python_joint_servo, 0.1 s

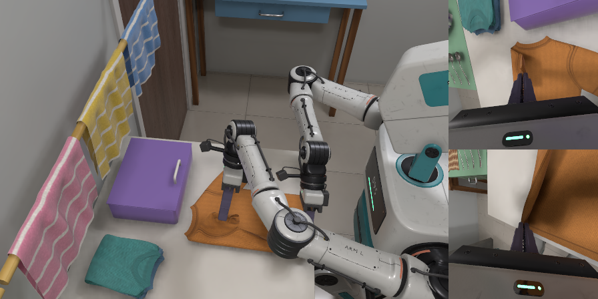R joints 87 36 -88 136 80 -54 103, 281 50 36, 0 61 -79, 0 -79 -61, 3. L joints 99 -9 -92 59 83 -108 67, 512 -6 65, 14 37 -92, 5 -93 -37, 3. Torso joints 203. Base. Camera 430 636 1054, 8 -67 -74, -99 -12 0
right.servo_j([1.511, 0.627, -1.544, 2.372, 1.397, -0.951, 1.790])
right.gripper.move(0.003)
left.servo_j([1.724, -0.164, -1.611, 1.037, 1.450, -1.891, 1.177])
left.gripper.move(0.003)
torso.move(0.203)
base.move(0.000, 0.000, 0.000)

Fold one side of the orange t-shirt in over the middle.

right.servo_j([1.457, 0.697, -1.549, 2.402, 1.355, -0.882, 1.748])
right.gripper.move(0.000)
left.servo_j([1.702, -0.234, -1.639, 0.969, 1.423, -1.886, 1.175])
left.gripper.move(0.000)
